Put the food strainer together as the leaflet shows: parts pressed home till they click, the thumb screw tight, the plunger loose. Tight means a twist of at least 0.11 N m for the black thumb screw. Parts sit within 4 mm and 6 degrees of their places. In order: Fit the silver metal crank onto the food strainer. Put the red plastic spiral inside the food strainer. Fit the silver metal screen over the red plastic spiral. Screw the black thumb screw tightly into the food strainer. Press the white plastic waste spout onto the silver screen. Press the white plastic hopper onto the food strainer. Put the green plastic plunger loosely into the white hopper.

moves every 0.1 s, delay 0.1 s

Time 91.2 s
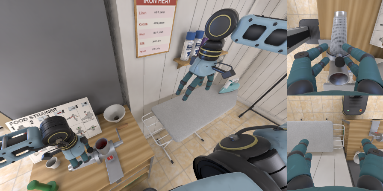C542 R550563331500600500412500453112t519434631i519566631m481566631r481434631e607521280 L432626290500600500451500587029t518523631i519478631m481478631r481530632e383553235

L495499527r500489498
L486499521r500494499
L486500508r500500501
L487501495r500502501
L485501488r500503501
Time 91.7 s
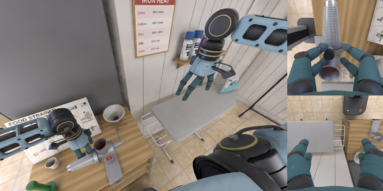C542 R550564331500600500412500453112t519434631i519566631m481566631r481434631e605520279 L431626298501600499452501588029t518523631i519478631m481474632r481520630e384553239

L481501487m500507499
L480501487m500510498
L492501479m500512498e493496484
L507500470m500512497
L515499476m500504499
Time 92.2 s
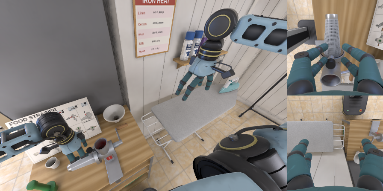C542 R550563331500600500412500453112t519434631i519566631m481566631r481434631e605520280 L425626293501600500452501588029t518523631i519478631m481476631r481522631e381553233

L514499488m500499500
L512499502m500496501
L513500509r500497499
L518500511r500494499
L520500511r500492498
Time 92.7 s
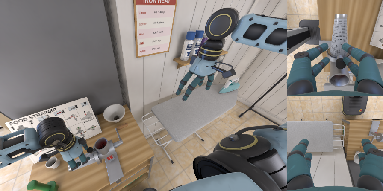C542 R550563331500600500412500453112t519434631i519566631m481566631r481434631e606520280 L430626289500600500451500587029t518523631i519478631m481478631r481529632e382552233

L509500519r500490498
L495499527r500489498
L488499524r500494499
L490500514r500500501
Lr500502501
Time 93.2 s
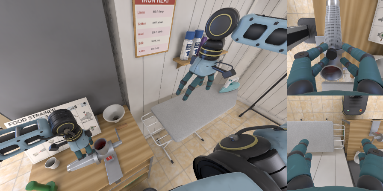C542 R550563331500600500412500453112t519434631i519566631m481566631r481434631e605520279 L431625297500600499452501588029t518523631i519478631m481477631r481520630e384553240

Lr500503501
Lm500506499r500502500
Lm500507499
L497501497m500508499
L495500495m500509499
L492500491m500509499
